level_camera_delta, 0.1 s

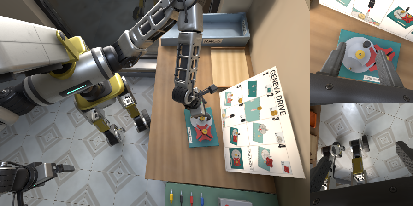R -435 590 -34, 0 100 0, -91 0 -42, 110. L 162 646 236, 54 84 5, 7 1 -100, 51. Base. Camera 824, -9 92 39, 99 10 0

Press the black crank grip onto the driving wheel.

R500500500500500500500 L469479518500500500500 B500500500
